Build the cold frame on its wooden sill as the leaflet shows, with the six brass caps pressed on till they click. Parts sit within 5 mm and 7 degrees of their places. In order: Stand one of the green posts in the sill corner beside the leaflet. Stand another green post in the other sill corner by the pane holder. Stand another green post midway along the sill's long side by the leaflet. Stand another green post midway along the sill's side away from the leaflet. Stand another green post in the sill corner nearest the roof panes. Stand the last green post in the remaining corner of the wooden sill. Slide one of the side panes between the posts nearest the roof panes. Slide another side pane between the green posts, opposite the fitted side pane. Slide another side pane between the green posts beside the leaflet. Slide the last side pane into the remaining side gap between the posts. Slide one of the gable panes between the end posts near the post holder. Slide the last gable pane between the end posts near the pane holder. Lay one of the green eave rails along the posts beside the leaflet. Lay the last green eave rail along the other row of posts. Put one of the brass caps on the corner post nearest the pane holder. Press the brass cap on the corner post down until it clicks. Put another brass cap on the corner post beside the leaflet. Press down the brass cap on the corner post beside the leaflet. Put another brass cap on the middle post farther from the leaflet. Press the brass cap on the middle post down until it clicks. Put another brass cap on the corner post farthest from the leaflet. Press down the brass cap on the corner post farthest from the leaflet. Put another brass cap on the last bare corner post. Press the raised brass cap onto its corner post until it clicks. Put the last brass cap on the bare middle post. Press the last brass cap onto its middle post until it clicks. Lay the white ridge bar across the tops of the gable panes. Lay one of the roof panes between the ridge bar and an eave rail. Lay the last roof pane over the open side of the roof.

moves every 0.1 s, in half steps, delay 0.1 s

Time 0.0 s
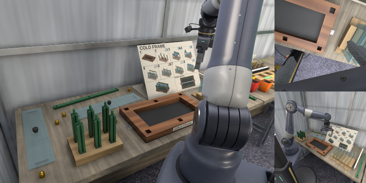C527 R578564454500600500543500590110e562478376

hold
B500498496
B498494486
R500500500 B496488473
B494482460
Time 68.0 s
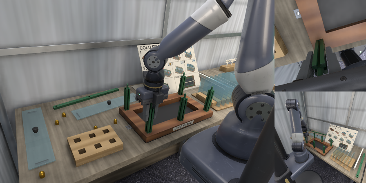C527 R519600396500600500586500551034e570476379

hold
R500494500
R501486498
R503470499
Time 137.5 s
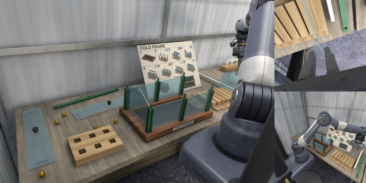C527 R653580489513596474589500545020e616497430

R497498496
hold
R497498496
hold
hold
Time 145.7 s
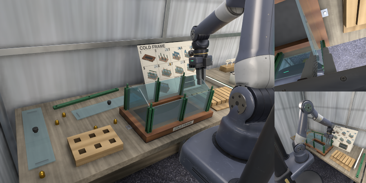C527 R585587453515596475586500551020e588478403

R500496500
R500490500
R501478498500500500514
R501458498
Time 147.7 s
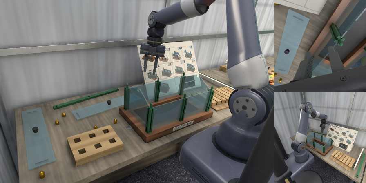C527 R516579461491599489596506473034e567484407

R399526513510536503500
R399526513509536500500
R399526513509536500500
R399526513509536500500
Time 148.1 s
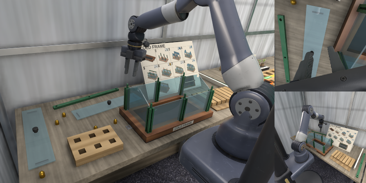C527 R493585464490599498585508448034e554492411

R401524514507534499500
R401524514507534499500
R399526513507532499500
R400524512507526499500
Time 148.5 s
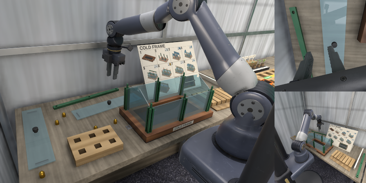C527 R471590467492599506570510429034e538505414

R402526511505518498500
R410536510503512499500
R419548510502506501500
R443558507
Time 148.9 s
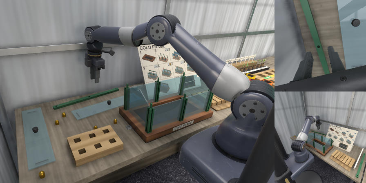C527 R451599470494599508562510422034e523529418

R467564503
R489548503501500503500
R497534501
R502512501
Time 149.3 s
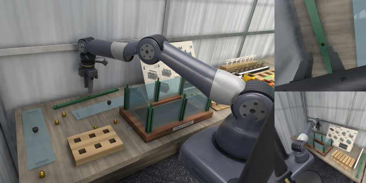C527 R446610470493599509562511422034e520540419

R503502499
hold
hold
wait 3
R505496498
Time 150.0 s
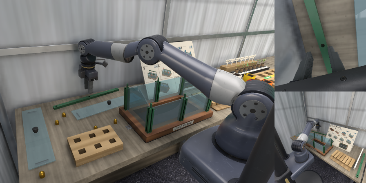C527 R446611470493599509562511422034e520540419

hold
hold
hold
R503510499
R504524500
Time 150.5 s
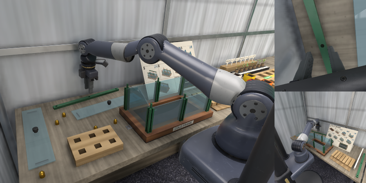C527 R446611470493599509562511422034e520539419

R504538500500502500500
R503542499
R503536499
R503522499
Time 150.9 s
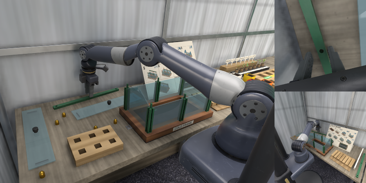C527 R446619470493599509561511422034e519543419

R503510499
hold
R503498499
R503498499500500500467
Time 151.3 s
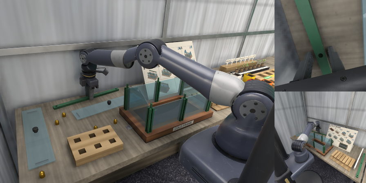C527 R446622470493599509561511422034e519544419

hold
hold
R502498501
hold
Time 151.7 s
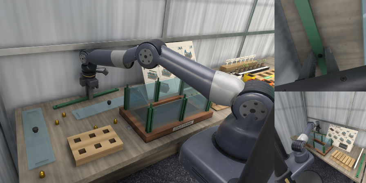C527 R446622470493599509561511422020e519544419

hold
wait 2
R503490499
R504480497
R513462488
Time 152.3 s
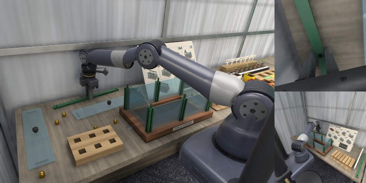C527 R446621470493599509561511422020e519543419

R523448476
R537432463
R548422450500502500500
R554418442500504500500
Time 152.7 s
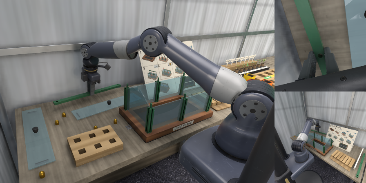C527 R452609464493599509561512422020e525521414

R556424443500504500500
R561428446500506500500
R568428450498506499500
R576434460499506497500
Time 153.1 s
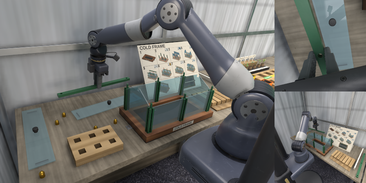C527 R464593452493599510558512419020e537500405

R587440470499506497500
R597450482498506499500
R604458495500506500500
R607470505500506500500
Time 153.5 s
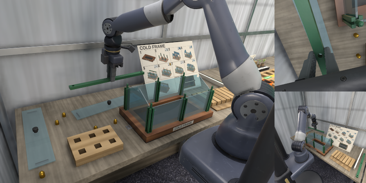C527 R483581446493599510554512417020e553486398

R607478514498506499500
R608484522499506497500
R607488528501504498500
R604494529
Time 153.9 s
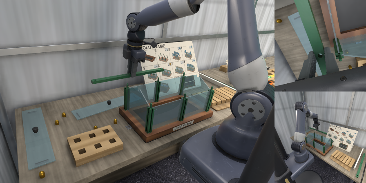C527 R507577449494599510551511415020e568479394

R603496528
R593500525500502500500
R578504520
R555510515
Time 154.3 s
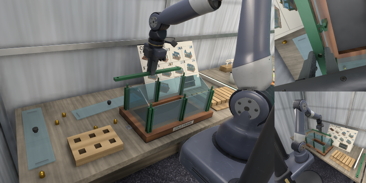C527 R528577455494599510550511414020e577476392

R531512509
R514508503
hold
hold
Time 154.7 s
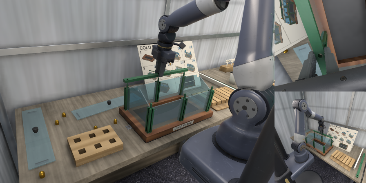C527 R534579457494599510550511414020e578476393

hold
hold
hold
R500500500
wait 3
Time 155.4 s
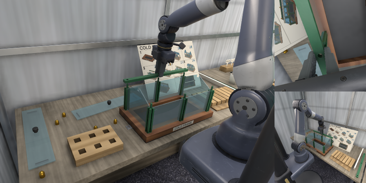C527 R534580457494599510550511414020e578476393

R502502501498500499500
R502508501496498498500
R503512499
R503514499
R503518499
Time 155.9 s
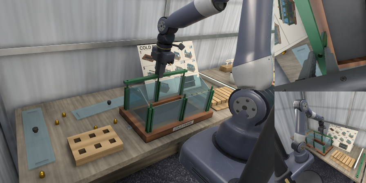C527 R534582457495600508551509414020e577477395

R502522501
R503520499
R501516498
hold
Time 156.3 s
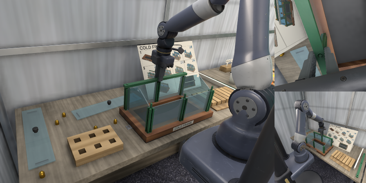C527 R534586457495600508551509414020e575478397

hold
R502502501
hold
R500502500500500500514
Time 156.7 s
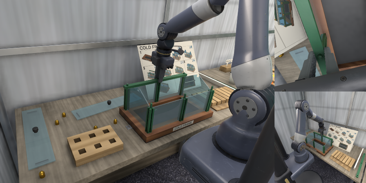C527 R534587457495600508551509414020e575478397

hold
hold
hold
R503498499
R503490499
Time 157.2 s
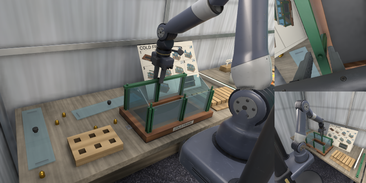C527 R534587457495600508551509414034e575478397

R503478499500500500496
R505458503
R512442506500498500500
R535436516500492500500
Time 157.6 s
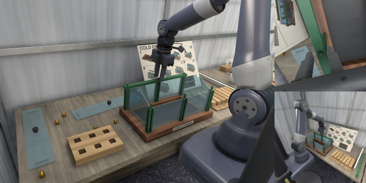C527 R534581457495600508551509414030e578476393

R557440529500484500500
R577464539498476499500
R588488547498470499500
R588508547499466497500
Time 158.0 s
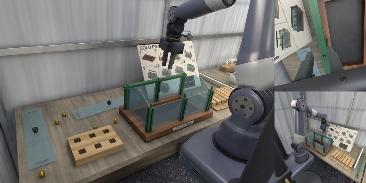C527 R548570464494600507563509423030e584475392

R585518544499464497500
R582524542499464497500
R582528542499464497500
R582528542499464497500
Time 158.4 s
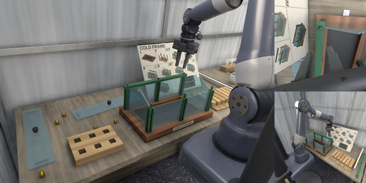C527 R566575474494600504581507442030e587477400

R582528542499462497500
R582528542499462497500
R581528544500462496500
R580528541502464496500
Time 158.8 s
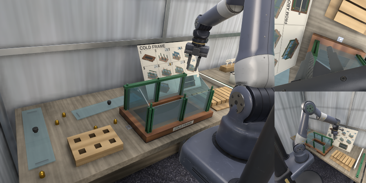C527 R584581483495600502594505467030e592481411

R582528542501464498500
R584528543499464497500
R582528542500462496500
R582528542502462496500
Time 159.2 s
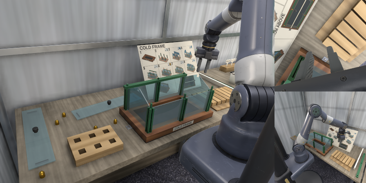C527 R602587493497600500600503494030e598487421

R584528543501464498500
R581526544501464498500
R579526543502464496500
R582528542502464496500
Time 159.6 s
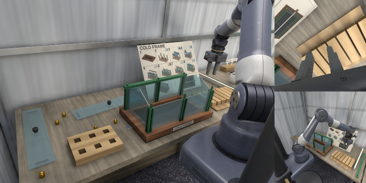C527 R620593502498600500598502522030e607496431

R585530544502464496500
R587530545501470498500
R588530547501476498500
R588532547501484498500
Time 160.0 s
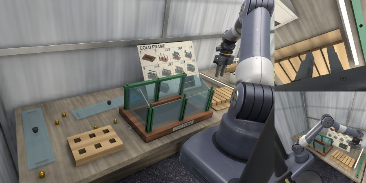C527 R639600512499600500589501545030e617509441

R587534545501490498500
R577532539
R564530533
R542524524
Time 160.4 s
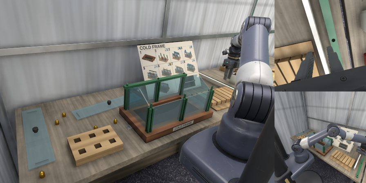C527 R657607522500600500586500551030e626527448

R525518513
R511508505
hold
hold
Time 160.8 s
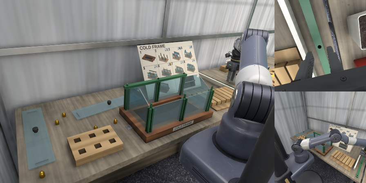C527 R662611525500600500586500551030e628533450

hold
hold
hold
R497498496
hold
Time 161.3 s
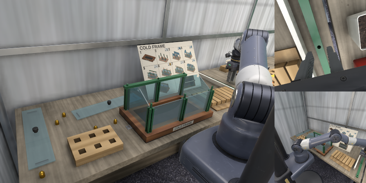C527 R662611525500600500586500551030e628533450

hold
hold
R497510496
R497524496
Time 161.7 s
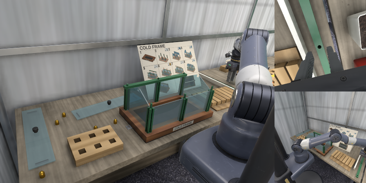C527 R662612524501600500586499551030e628533450

R497538496
R498540499502500501500
R498536499
R501524498
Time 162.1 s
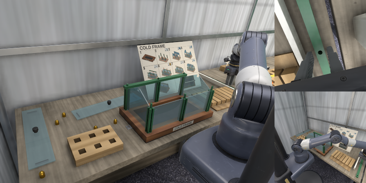C527 R662620524500600501586500551030e629536451

R501512498
hold
hold
R499498497500500500470
